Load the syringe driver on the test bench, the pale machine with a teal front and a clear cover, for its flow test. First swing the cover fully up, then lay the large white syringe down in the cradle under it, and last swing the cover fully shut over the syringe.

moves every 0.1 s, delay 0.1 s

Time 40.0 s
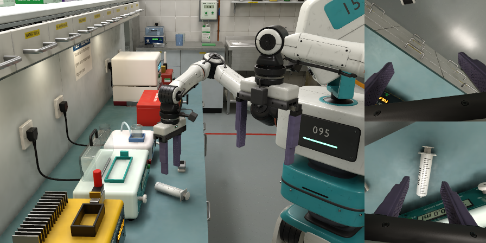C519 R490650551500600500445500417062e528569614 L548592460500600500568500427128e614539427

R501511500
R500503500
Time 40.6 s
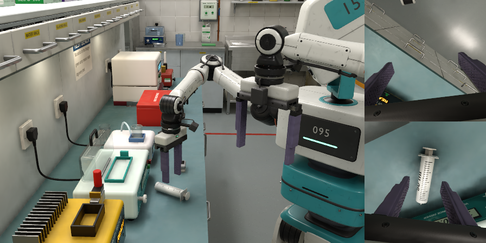C519 R490657551500600500445500416062e527571613 L548592460500600500568500427128e614539427

R500521500
R500522500
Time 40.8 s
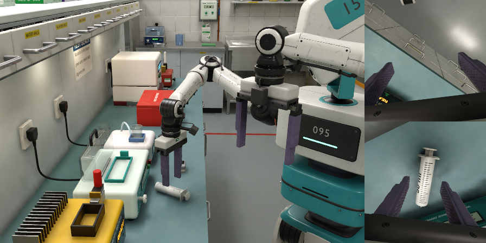C519 R490660551500600500445500416062e526571613 L548592460500600500568500427128e614539427

R500521500
R499518501499499501460
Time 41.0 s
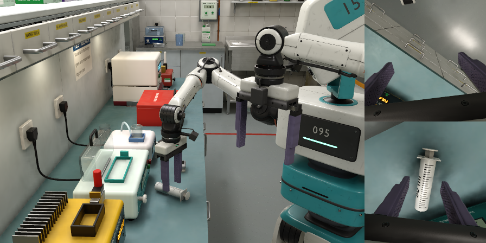C519 R491665551501600500445500416062e525573613 L548592460500600500568500427128e614539427

R500512500499500500460
R500505500500500500460
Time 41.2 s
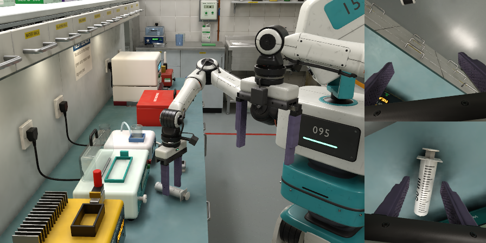C519 R490669551500600499446500416062e524574613 L548592460500600500568500427128e614539427

R500502500500500500460
R500501500500500500464
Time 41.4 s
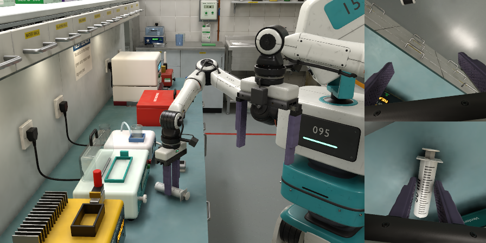C519 R490669551500600499446500416030e524574612 L548592460500600500568500427128e614539427

hold
hold
hold
